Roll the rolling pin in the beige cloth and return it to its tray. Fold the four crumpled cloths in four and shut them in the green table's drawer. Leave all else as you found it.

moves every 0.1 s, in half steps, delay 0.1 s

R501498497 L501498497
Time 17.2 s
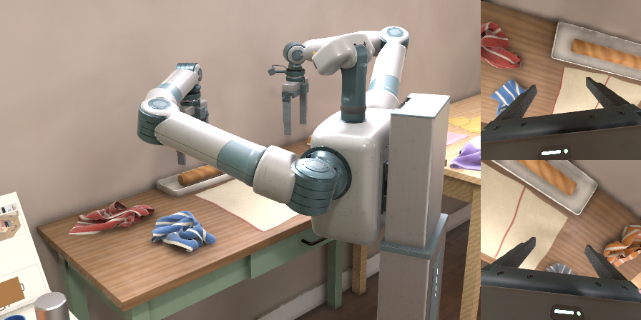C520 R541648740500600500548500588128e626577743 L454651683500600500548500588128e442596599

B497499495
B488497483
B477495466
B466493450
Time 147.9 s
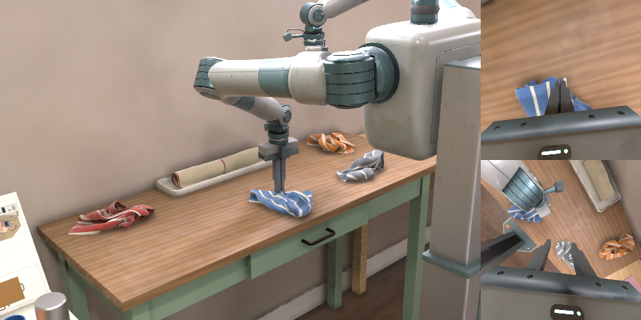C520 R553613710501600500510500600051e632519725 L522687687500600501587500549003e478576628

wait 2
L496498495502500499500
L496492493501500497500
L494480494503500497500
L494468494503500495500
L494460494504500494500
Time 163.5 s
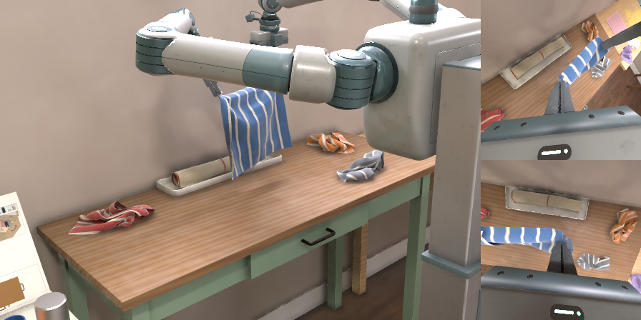C520 R517602721495600506578500563003e605523720 L475601688533586538591460510003e450548577

hold
hold
hold
hold
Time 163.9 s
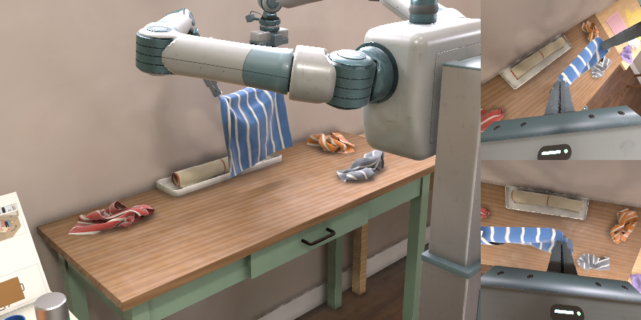C520 R517602722495600506578500563003e605523720 L475601688533586538591460510003e450548577

hold
hold
hold
hold
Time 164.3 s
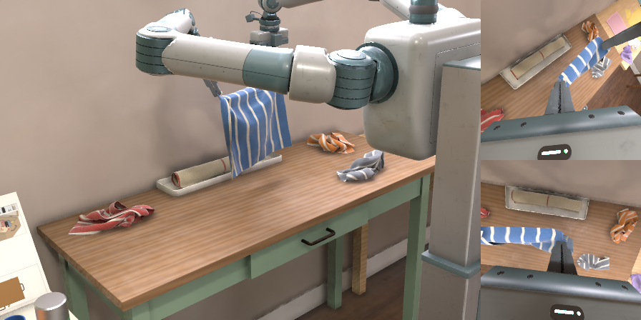C520 R517602722495600506578500563003e605523720 L475601688533586538591460510003e450548577

hold
hold
R502500499 L502498499501506504500
R503500501 L502500499502514508500
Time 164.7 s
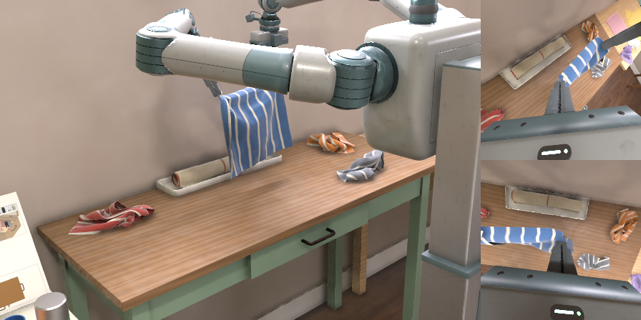C520 R517602722495600506578500563003e605523720 L475601688533586538591460510003e450548577

R501502502 L502502499502524512500
R501502502 L503504501503534516500
R501502502 L503504501504538518500
R501502502 L503504501504540520500e509496529
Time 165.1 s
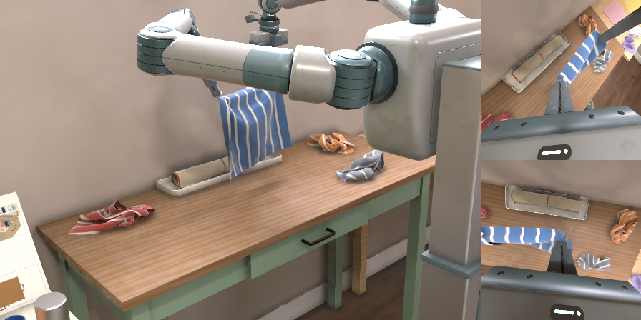C520 R516602722495600506578500563003e605523720 L475602688533588535594466497003e450548579

R501504502 L503504501504540520500
R501504502 L502502499504540520500
R503504501 L502504499504542520500
R501504502501500502500 L502504499504542520500
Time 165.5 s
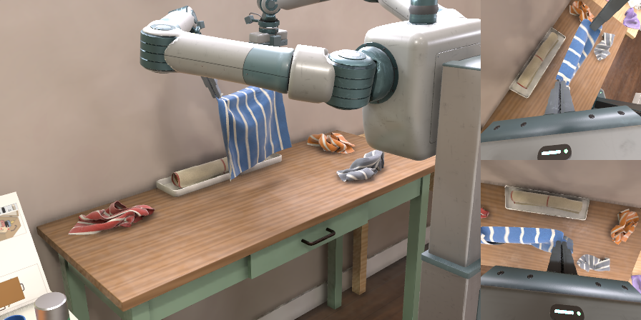C520 R516603722495600506578500563003e604524720 L475603689531590530594476475003e451547583

R501504502 L503506501504542518500
R501504502 L500504500504540518500
R501502502 L501504502504540518500
R501502502502500499500 L500502500504540520500
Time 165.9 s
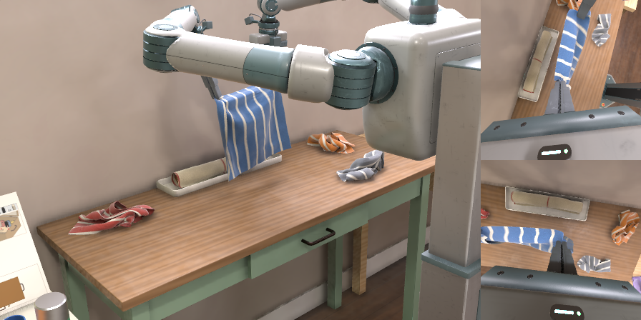C520 R515604723494600506578501563003e604525720 L475604689528593525588486454003e452548586

R501502502 L501504502506540519500e509494522
R503504501 L500504500506542519500
R503504501 L500504500504542520500
R501504502 L501504502504542520500
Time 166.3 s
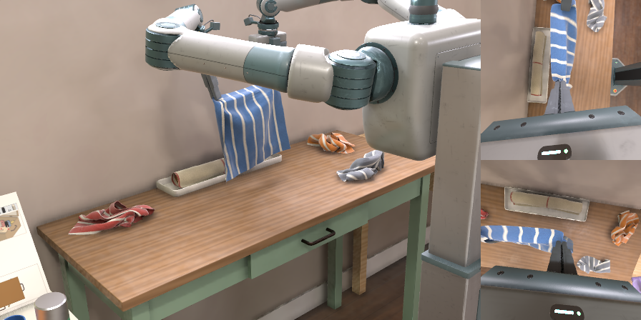C520 R515605723495600507578500563003e604525720 L475605690524595522576496435003e453547589

R501504502e491504497 L501504502504540520500
R501504502 L499504503504540518500
R501504502 L498504501504540518500
R501502502 L498502501504540518500
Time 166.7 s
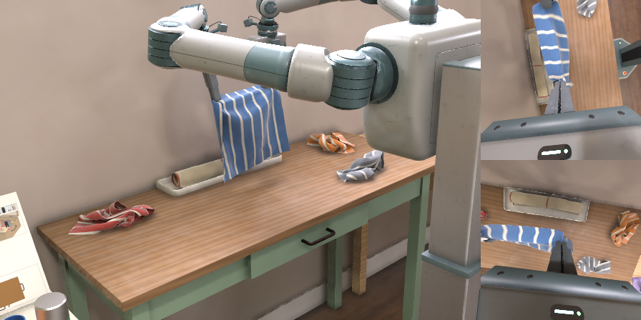C520 R515606724495600507578500563003e603525720 L474606690519596519559505419003e455547592

R501502502 L499502503504540520500
R501502502 L501502504504542520500
R501504502 L501504502504542520500
R501504502 L501504502504540518500
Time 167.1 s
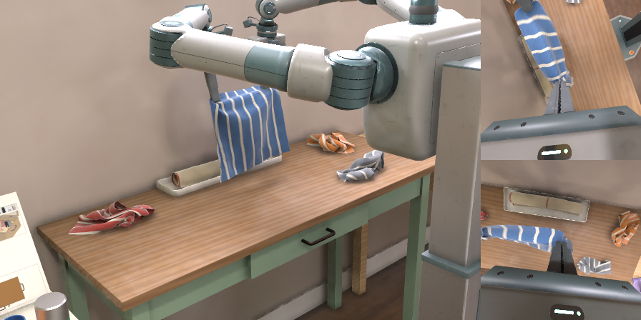C520 R514607724495600507578500563003e603526720 L474607691513597518538512408003e455547594

L499502503505534515500e504496507
R500500500 L499500503504526511500
R502500499 L500498500502516508500
hold
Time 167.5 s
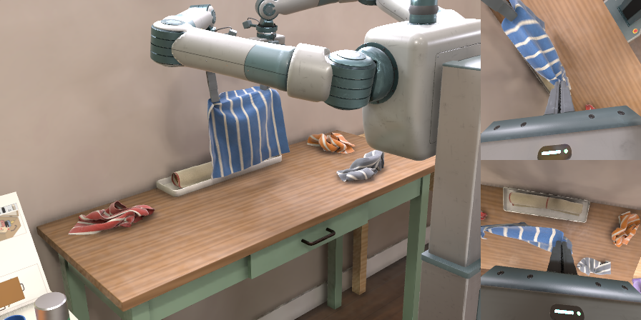C520 R514607724495600507578500563003e602526720 L473607691509598518519516403003e456546594

hold
hold
hold
hold
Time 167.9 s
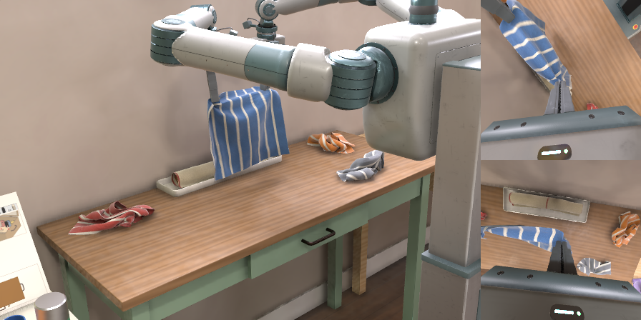C520 R514607724495600507578500563003e602526720 L473607691508598518517516403003e456546595

hold
hold
hold
hold
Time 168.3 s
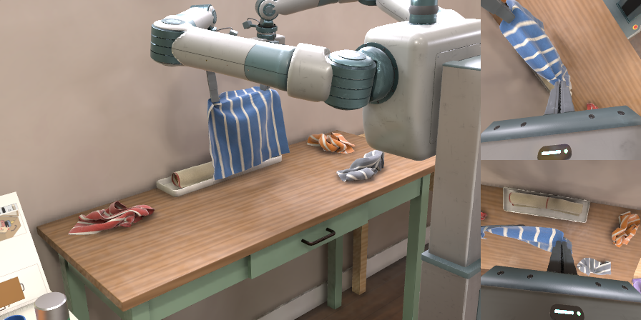C520 R514607724495600507578500563003e602526720 L473607691508598518517516403003e456546595

hold
hold
hold
hold
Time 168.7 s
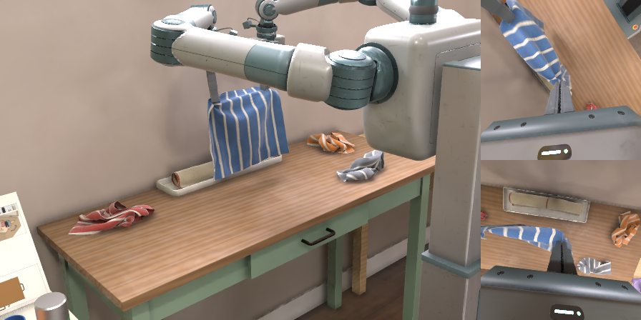C520 R514607724495600507578500563003e602526720 L473607691508598518517516403003e456546595

hold
hold
hold
hold
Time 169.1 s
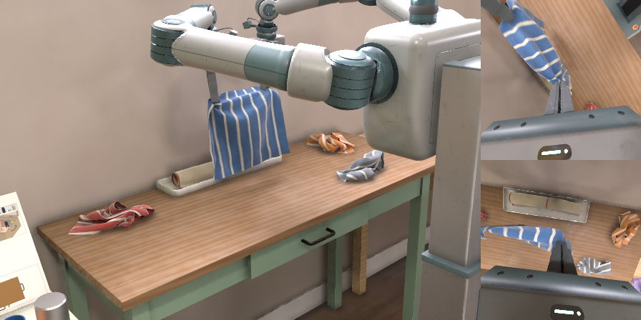C520 R514607724495600507578500563003e602526720 L473607691508598518517516403003e456546595

hold
hold
hold
hold
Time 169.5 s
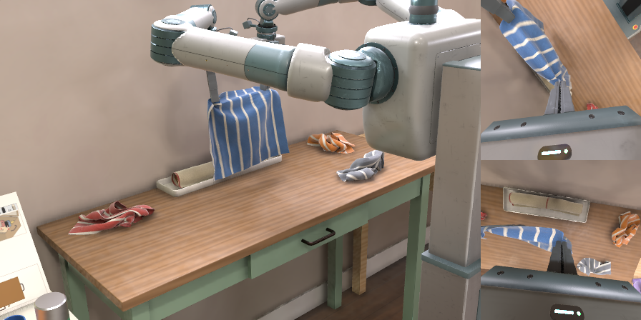C520 R514607724495600507578500563003e602526720 L473607691508598518517516403003e456546595

hold
hold
hold
hold
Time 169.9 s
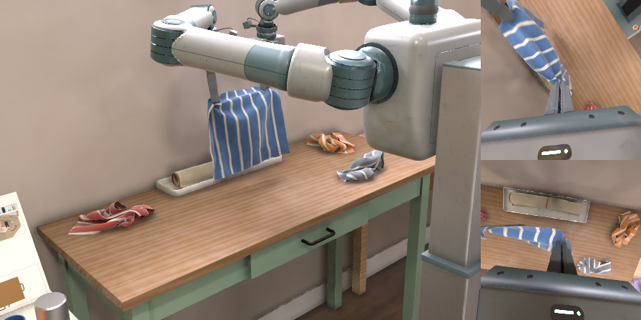C520 R514607724495600507578500563003e602526720 L473607691508598518517516403003e456546595

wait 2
R508512493501500502500 L506512494499502504500
R512528486503500503500 L512528486500502506500
R522550476504500505500 L521552474499500511500
R529566467506500504500e513518513 L527568466498500513500
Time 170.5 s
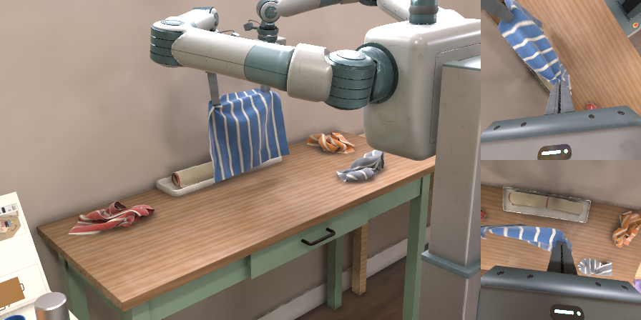C520 R515610723494600508578500563003e603527720 L474610690506598518516517403003e456546594

R533578460506500504500e513520513 L533578460499500515500
R536582457506500504500e510520511 L536582457498504513500
R538582454506500504500 L538582454499508511500
R539580451 L539582451501512508500
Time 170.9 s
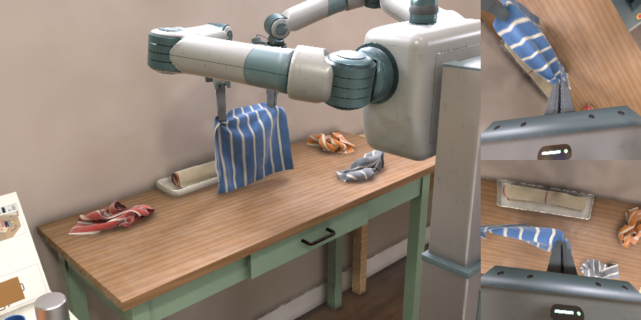C520 R519622718491599511578500563003e606529722 L479623684499599517515517403003e454550592

R541580451503500503500 L539580451502514508500
R542578448503500503500 L540578449502514506500e490538482
R544576448 L542576448502516506500e489538480
R544576448503500503500 L543574446502516506500e492538484
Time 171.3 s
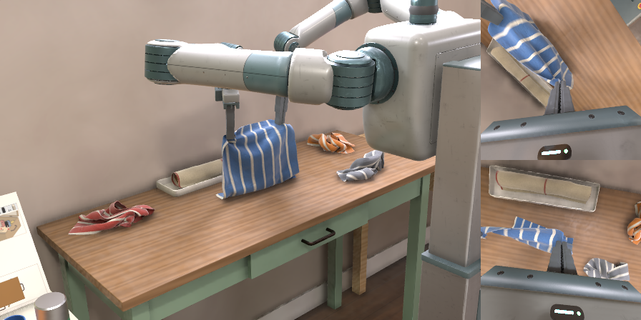C520 R526636710489598513578500563002e607533724 L485636677496598518507519402003e452556589

R543574446e489532506 L543574446504516505500e492538484
R545574445503500503500e487536504 L545574445504516505500
R545570445503500503500e482532502 L545572445502516506500
R546572443505500503500e483544506 L546572443502516506500
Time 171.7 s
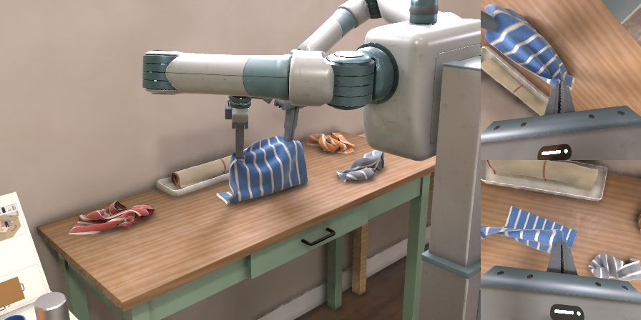C520 R532648702487598515578500563002e606537725 L492648669494598521497521402003e451562585

R546570443e480548502 L548572442502514506500
R548568442503500503500e482554504 L548568442502514508500
R548568440503500503500 L548566440502516508500
R550566440503500503500 L550564440502516508500
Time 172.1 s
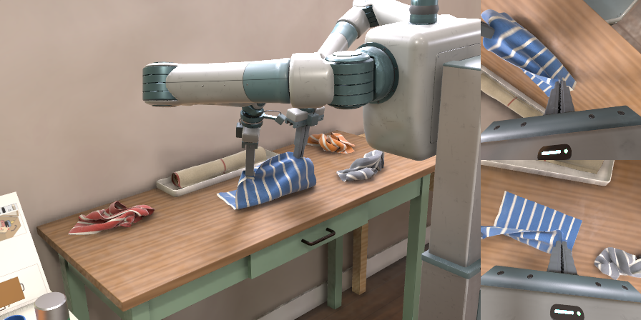C520 R540659693486597517578500563002e603544725 L499660659493597522489521403003e450569583

R551564437503500503500e492592507 L550562440502516508500
R551560437503500503500e499598509 L551562437502516508500
R553560436505500503500 L553560436502518508500
R553556436506500504500 L553558436502518508500
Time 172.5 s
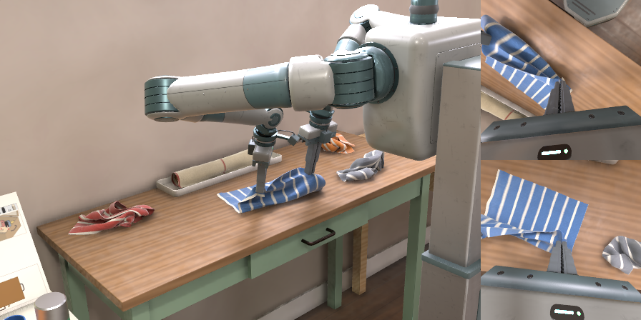C520 R547670683484597519577500563002e601557726 L507670650490596525479522405003e451577583

R554556434 L554554434502520508500
R552552434504500505500 L554552434502518508500
R546544443503500503500e492584488 L548544442502516508500
R538534454503500503500e506584492 L538534454502512506500
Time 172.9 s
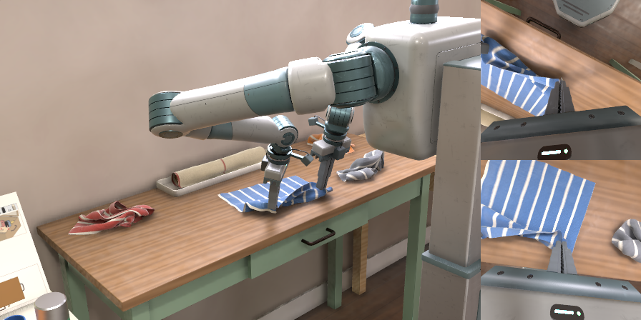C520 R556679673482596521577500563002e599571725 L515679640489596527468522408003e452587582

R526520470e511562496 L524520471
L512508486499504503500
hold
hold
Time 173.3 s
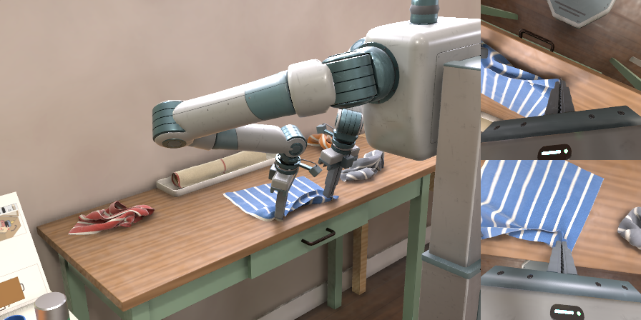C520 R560683668481596522577501563002e600582724 L519683635488595528464522409003e454593582

hold
hold
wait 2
R500498500 L499500498
hold
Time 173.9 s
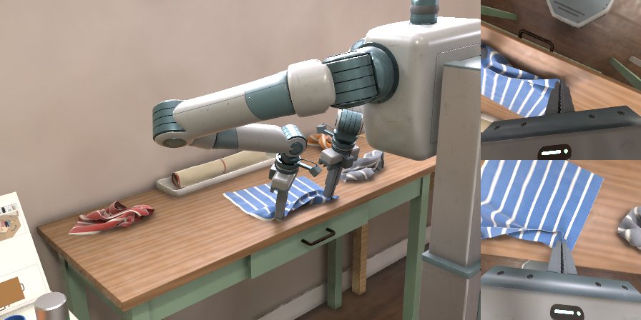C520 R560683668481596522577501563002e600583724 L519683635488595528464522409003e454593582

hold
hold
hold
R502500499500500500512 L504498499502500499512
hold
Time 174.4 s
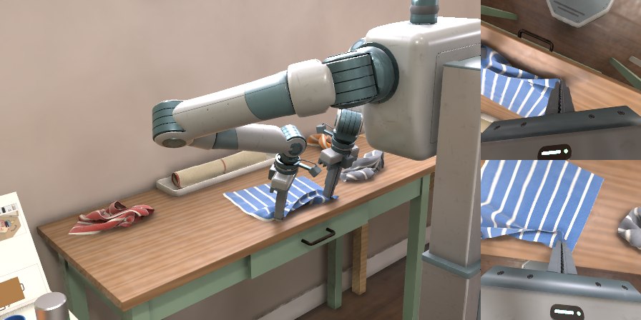C520 R559683668481596522577500563002e600583724 L518683635488595528464522409003e454593582

hold
R504498499
R504498499500500500514 L502498499500500500514
L502496499
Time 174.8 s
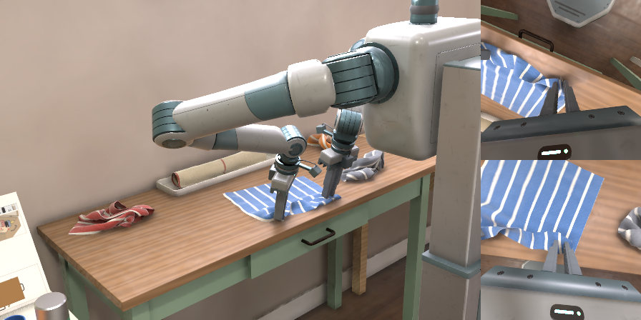C520 R559683668481596522577500563014e600583724 L519683635488595528464522410015e454593581

R502496499500500500508 L502496499501500502508
R501492497 L501492497
R503488497 L503488495
R506474494 L504474492
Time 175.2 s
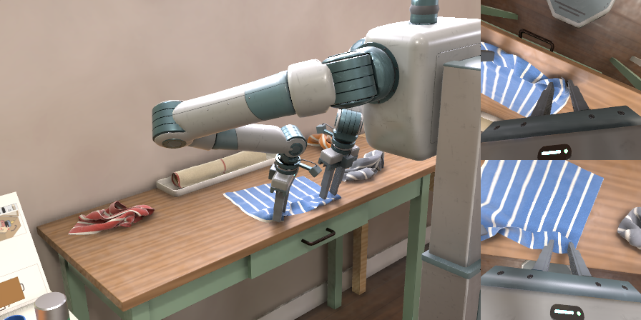C520 R559682668481596522577500563036e600582724 L519683635488595528464522410036e454593582

R510460491501500502504 L506460487500500500504
R514442485 L510442484
R515436482e490456501 L509440482
R513448487502500499500e487460500 L508452487498500501500
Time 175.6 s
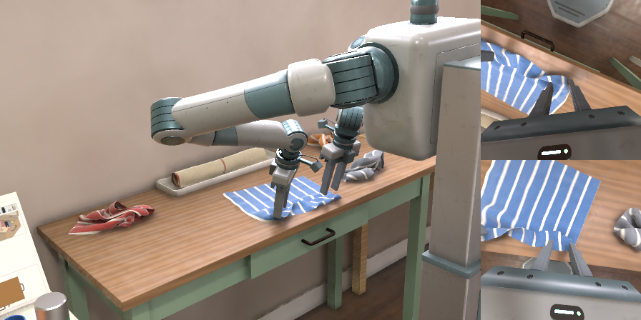C520 R560677667481596522577501563040e600580725 L519677633488595529464523410040e453591581

R508470491e489474499
hold
hold
hold
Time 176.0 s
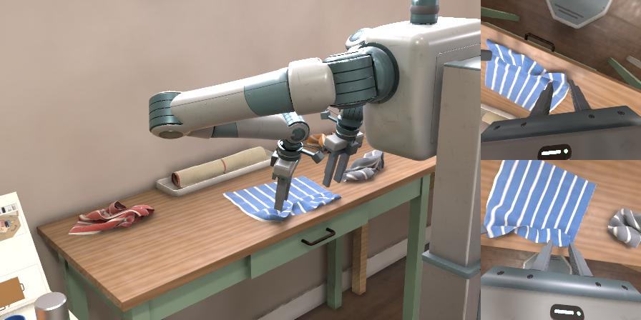C520 R562671665481595523577500563040e598575724 L520672632488595528464522409040e452587582

hold
R500494506498500501500 L497494505499492498500
R498490513497502499500 L492490513499484496500
R494484527495504497500 L483482525500470494500
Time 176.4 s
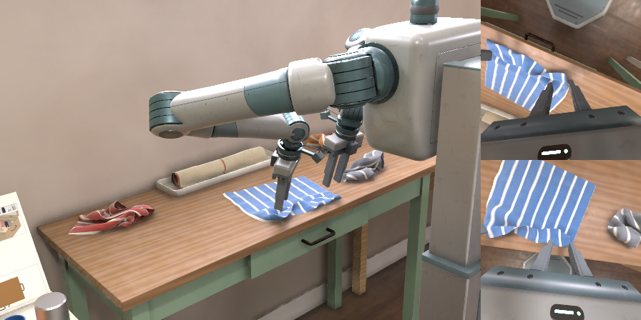C520 R562671665481596523577500563040e598575725 L520672632488595528464522409040e452587582

R491480537495504497500 L479478532499462492500e495476504
R488478542494504496500 L475476538499454490500e497478505
R488478542492504496497 L475476540498452488497
R488478542492506496500 L473476540496450489500
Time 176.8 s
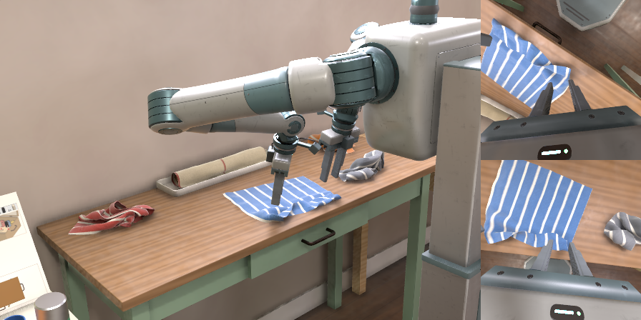C520 R560668670483596521579501562040e603570727 L516669636487596525483522404040e452584583

R488480542492506496500 L473478540496450489500
R487482542494506496500 L473478540497452490500
R488484542494504496500 L475482540499452490500
R488484540494504496500 L475484540499452490500
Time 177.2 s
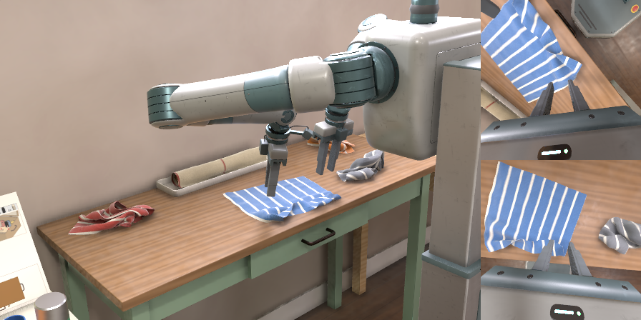C520 R558665677486598517580501559037e609564730 L512665643487597519511521403037e452582584

R487486538493506498500e528474508 L475486538499450490500
R485488539493506498500 L475488538498450488500
R485490537493506498500 L475490540498450488500
R487492538494504496500 L475492540499452490500
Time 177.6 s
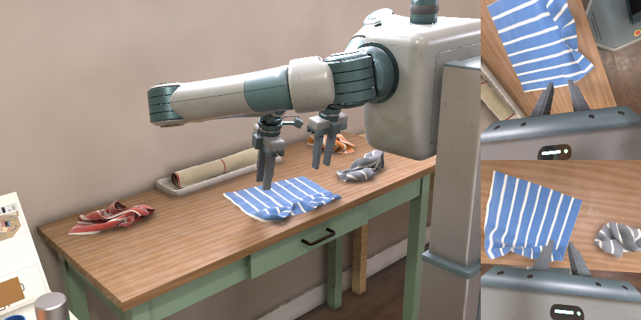C520 R556663684489598514582501557037e614560731 L507663649489598515538518409037e452582585

R487494536494504496500 L477494539499452490500
R487498536494504496500 L477496539499452492500
R486498534495506497497 L477498539499450492497e509504520
R484500535495506497500 L476498542498450494500e511504526
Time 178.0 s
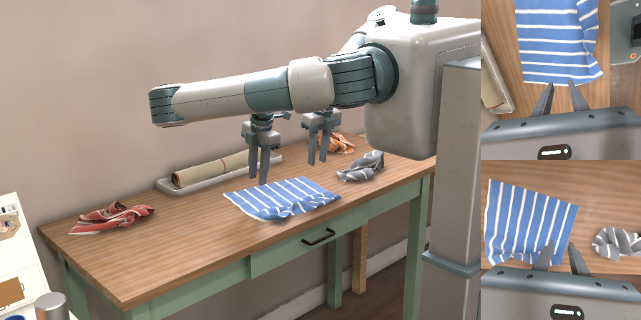C520 R553662690491599511584501555037e617558732 L503662656491599511562514423037e453583587

R485500537 L475500540499450496500e511502528
R486502534497504497500 L476500542499450496500
R486504534497504497500 L475502540501450496500
R485504532497504497500 L475502540501450496500
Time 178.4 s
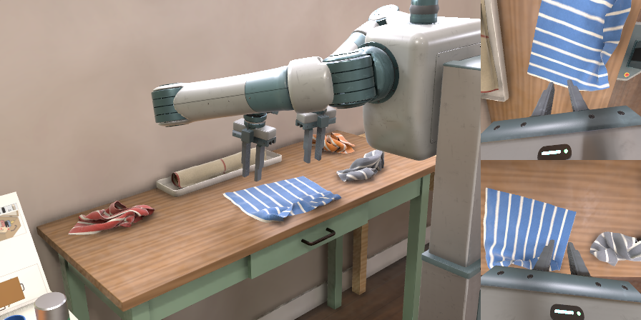C520 R550663696493599508585501553034e618558733 L499663663492599507582511443034e454583590

R485506532495504497500 L475504538501450496500
R485506532495504497500 L477506539498450494500
R485508532495504497500 L477508539498450494500
R485508532497504499500e493506498 L478510541498450494500
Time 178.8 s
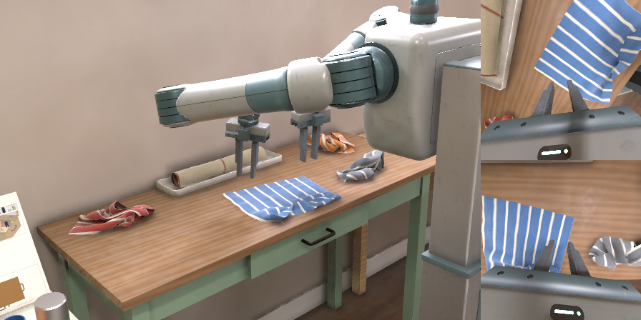C520 R548664701495600506586501551034e618559733 L495664669493600505595508468034e456585594

R483510531497504499500e489506497 L478510541501450496500e515512527
R483510531497506499500 L477510539501450496500
R485512530497506497500 L477510539501450496500
R484514528497506497500 L477514539501450496500
